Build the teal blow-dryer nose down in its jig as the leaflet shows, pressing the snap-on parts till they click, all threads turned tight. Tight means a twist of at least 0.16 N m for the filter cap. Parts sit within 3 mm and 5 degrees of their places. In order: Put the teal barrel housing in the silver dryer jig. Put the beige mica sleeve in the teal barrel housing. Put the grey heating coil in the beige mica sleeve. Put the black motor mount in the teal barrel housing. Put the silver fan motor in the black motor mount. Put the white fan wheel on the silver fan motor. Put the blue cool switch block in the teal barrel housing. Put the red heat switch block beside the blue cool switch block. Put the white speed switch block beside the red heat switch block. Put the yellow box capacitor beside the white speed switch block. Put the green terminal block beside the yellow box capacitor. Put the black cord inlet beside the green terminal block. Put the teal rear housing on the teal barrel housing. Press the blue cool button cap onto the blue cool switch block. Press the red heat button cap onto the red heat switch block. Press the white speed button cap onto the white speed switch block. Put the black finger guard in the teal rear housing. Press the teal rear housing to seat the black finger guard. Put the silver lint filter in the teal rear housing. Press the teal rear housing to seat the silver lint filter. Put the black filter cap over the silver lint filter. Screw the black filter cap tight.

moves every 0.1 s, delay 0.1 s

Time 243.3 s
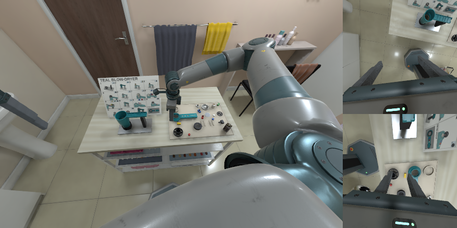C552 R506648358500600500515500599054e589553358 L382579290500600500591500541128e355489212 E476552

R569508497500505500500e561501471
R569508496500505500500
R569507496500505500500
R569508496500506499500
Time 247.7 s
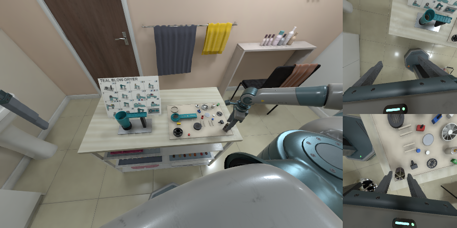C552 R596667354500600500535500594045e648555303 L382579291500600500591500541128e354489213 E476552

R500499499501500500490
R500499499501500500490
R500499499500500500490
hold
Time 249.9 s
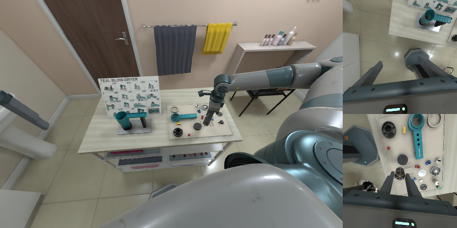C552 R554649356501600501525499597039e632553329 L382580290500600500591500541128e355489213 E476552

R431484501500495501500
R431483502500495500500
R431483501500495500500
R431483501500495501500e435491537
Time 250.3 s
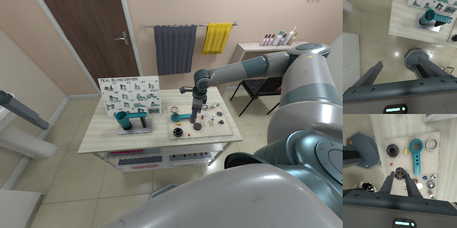C552 R527643357501600500519500598039e608550349 L382580290500600500591500541128e355489213 E476552

R431484501500495501500
R431484502500495501500
R432485502500496501500
R432484502501496501500
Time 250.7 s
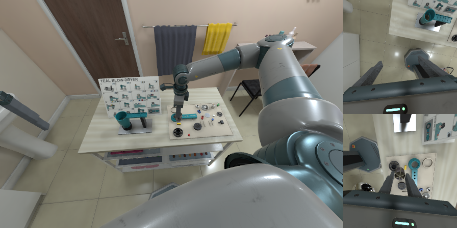C552 R504638358501600500513500599039e585548360 L382580290500600500591500541128e355489213 E476552

R432484501501495500500e431492516
R431484501501495500500e430490512
R432484501500495500500e432491508 Le500501502
R432484502500495501500e434493504
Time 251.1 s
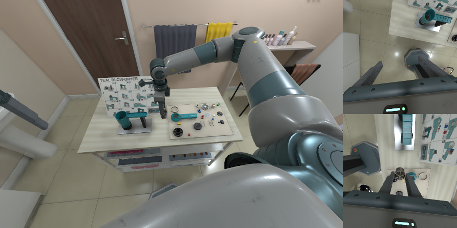C552 R480631359501600500508500600039e562543364 L382579290500600500591500541128e355488212 E476552

R432486502500495501500
R432490502501495501500
R431491502501495501500
R431493501501495501500
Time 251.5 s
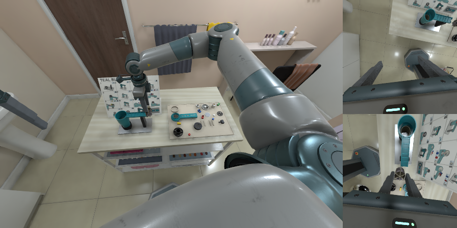C552 R456628360501600500502500600039e539542364 L382579290500600500591500541128e356488212 E476552

R431494501501495501500
R432495502501496501500
R433496502501496501500
R440499502501496501500
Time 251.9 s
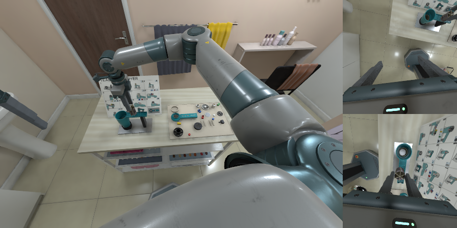C552 R432626360501600500496500600039e516544359 L382579290500600500591500541128e356488212 E476552

R450504502501496501500
R466514502
R480523501
R492531501
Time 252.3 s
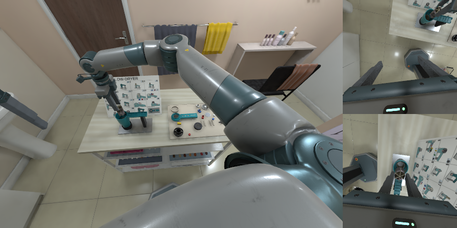C552 R418630361501600500493500600039e502549352 L383579290500600500591500541128e356488212 E476552

R499534501
R502531500
R502525500
R501514499
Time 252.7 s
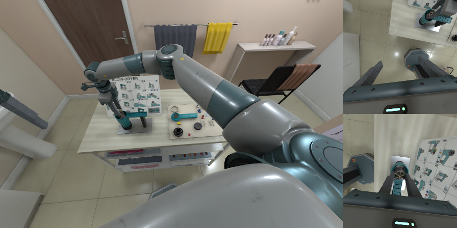C552 R417641361500600500493500600039e500556351 L383579290500600500591500541128e356488212 E476552

hold
hold
hold
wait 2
R503499500
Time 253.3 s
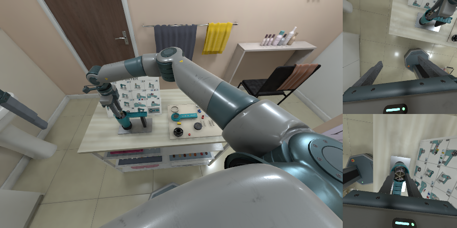C552 R417643361500600501493499600039e500557351 L383579290500600500591500541128e356488212 E476552

R504499500
R504499500
hold
hold
hold
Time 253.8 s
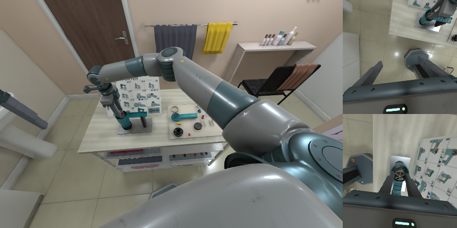C552 R418643361500600501493499600039e501557352 L382579290500600500591500541128e356488212 E476552

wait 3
R502500499
R501502499500499500500
R501504499
R500506499
R501506499
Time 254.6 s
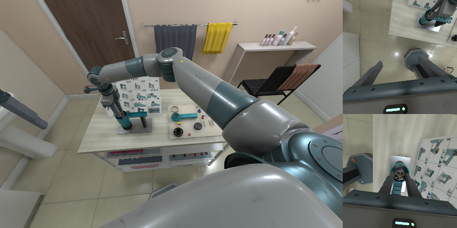C552 R417644361500600500492500600039e500558351 L382579290500600500591500541128e356488212 E476552

R501506499
R501506500
R501506500
R502506499
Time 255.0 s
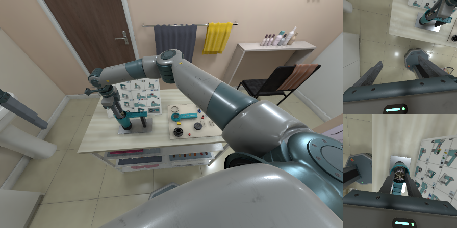C552 R417647361500600500492500600039e500559351 L382579290500600500591500541128e356488212 E476552

R502506499
R502506499
R501506499
R501506499
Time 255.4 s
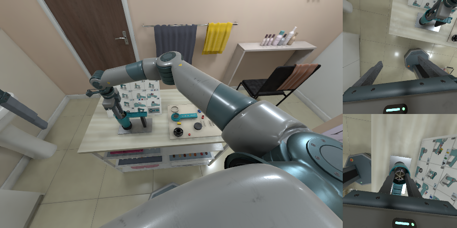C552 R417649361500600500492500600039e500561351 L382579290500600500591500541128e356488212 E476552

R501506499
R502506499
R502505499
R502506499
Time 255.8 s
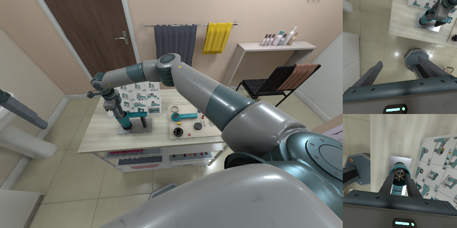C552 R417652361500600501492500600039e499562350 L382579290500600500591500541128e356488212 E476552

R501506499
R501506499
R501506500
R502506500
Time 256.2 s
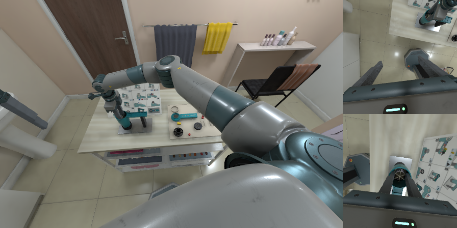C552 R417654361500600500492500600039e499564350 L382579290500600500591500541128e356488212 E476552

R502506500
R502506499
R501506499
R501505499
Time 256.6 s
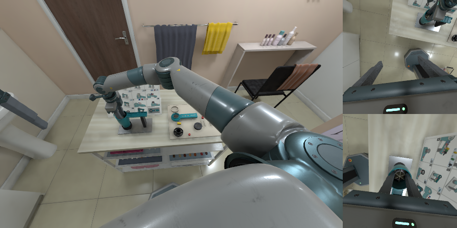C552 R417657361500600500492500600039e499566350 L383579290500600500591500541128e356488212 E476552

hold
hold
hold
R502499499500500500510
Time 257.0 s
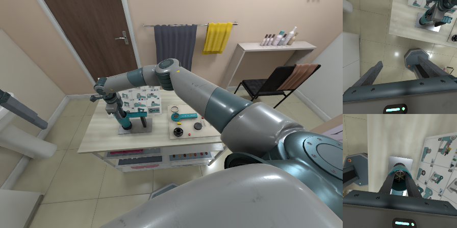C552 R417658361500600501492499600039e498566349 L383579290500600500591500541128e356488212 E476552

R502499499500500500503
hold
hold
hold
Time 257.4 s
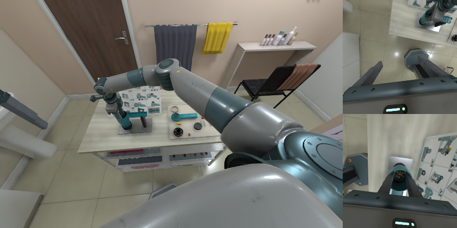C552 R417658361500600501492500600042e498566349 L382579290500600500591500541128e356488212 E476552

hold
R502499500500500501490
hold
hold
hold
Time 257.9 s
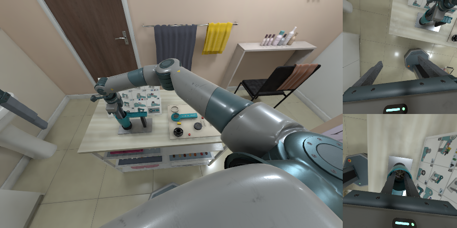C552 R417658362500600500492499600032e499566350 L383579290500600500591500541128e356488212 E476552

hold
hold
R501499498
hold
hold
R501499499
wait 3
